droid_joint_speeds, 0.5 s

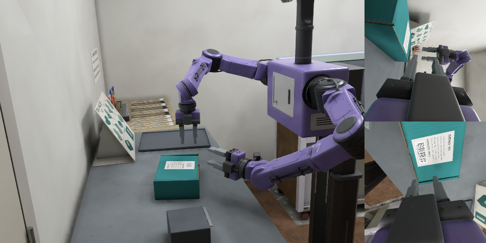R joints 108 19 70 90 -46 -92 14, 507 -30 154, 1 0 -100, 98 -20 1, 40. L joints 77 75 59 126 86 -43 -96, 448 129 141, 63 -78 8, -10 2 100, 40. Torso joints 785. Base. Camera 703 1281 624, -13 -95 -28, -99 15 -6

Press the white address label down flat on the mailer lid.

[0.08, 0.17, 0.00, 0.13, 0.05, -0.06, -0.01, 0.58, 0.00, 0.00, 0.00, 0.00, 0.00, 0.00, 0.00, 0.58, -0.001, 0.000, 0.000, 0.000]
